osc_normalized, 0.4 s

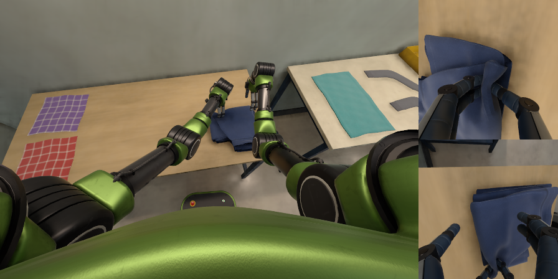R 658 -292 945, -22 -2 -98, -97 -10 22, 100, tips 0 -59 145, 12 58 147, -12 59 146. L 624 -112 886, -24 -3 -97, 97 10 -24, 5, tips 0 9 143, 12 -13 146, -12 -12 146. Base. Camera 96 -6 1661, 42 -3 -91, -8 -100 0

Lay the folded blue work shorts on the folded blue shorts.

[0.000, 0.000, 0.000, 0.000, 0.000, 0.000, -0.59, 0.000, 0.000, 0.000, 0.000, 0.000, 0.000, 0.000, 0.000, 0.000, -0.001, 0.000, -0.010, 0.006, 0.007, -0.001, 0.99, 0.000, 0.000, 0.000, 0.000, 0.000, 0.000, 0.000, 0.000, 0.000, 0.000, 0.000, 0.000]
